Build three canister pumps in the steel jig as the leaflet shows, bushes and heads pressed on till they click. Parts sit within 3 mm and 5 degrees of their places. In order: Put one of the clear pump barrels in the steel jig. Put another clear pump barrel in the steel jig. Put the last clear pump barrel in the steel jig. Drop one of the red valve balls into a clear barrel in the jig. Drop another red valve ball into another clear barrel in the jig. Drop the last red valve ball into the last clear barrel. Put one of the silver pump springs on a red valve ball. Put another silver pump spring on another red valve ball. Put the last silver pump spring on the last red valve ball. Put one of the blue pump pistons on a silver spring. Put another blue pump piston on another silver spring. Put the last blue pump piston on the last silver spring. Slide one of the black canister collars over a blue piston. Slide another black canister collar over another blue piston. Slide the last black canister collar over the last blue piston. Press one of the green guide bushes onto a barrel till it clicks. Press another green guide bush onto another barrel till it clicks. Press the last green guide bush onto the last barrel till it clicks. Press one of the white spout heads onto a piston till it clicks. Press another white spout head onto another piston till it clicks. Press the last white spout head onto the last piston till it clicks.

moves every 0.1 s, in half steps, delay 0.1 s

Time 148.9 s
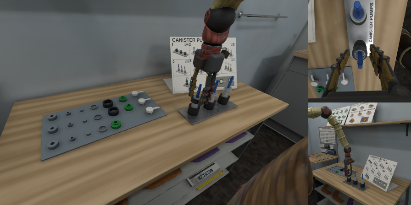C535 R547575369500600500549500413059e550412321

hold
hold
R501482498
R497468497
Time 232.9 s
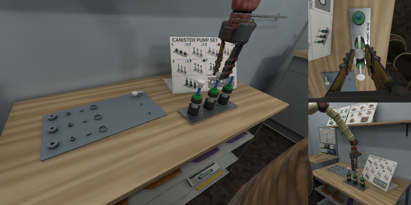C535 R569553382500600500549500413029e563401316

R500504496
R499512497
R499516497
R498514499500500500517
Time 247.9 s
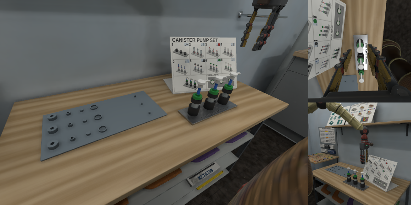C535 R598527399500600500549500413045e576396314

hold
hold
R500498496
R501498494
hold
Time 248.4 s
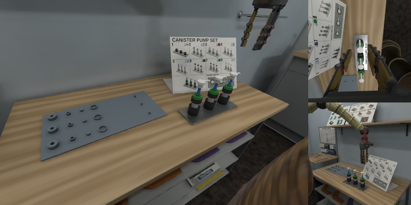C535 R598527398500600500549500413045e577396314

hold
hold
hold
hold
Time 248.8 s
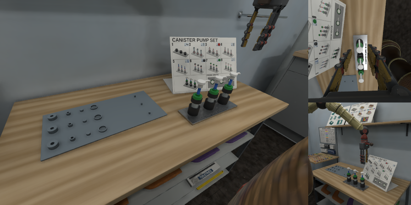C535 R598527398500600500549500413045e577396314

hold
hold
hold
hold
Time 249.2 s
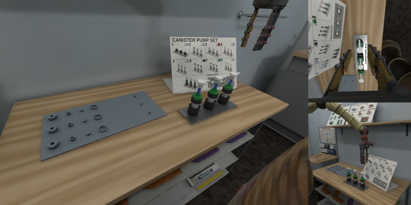C535 R598527398500600500549500413045e577396314

hold
hold
hold
hold
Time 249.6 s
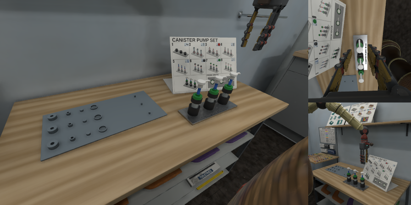C535 R598527398500600500549500413045e577396314

done
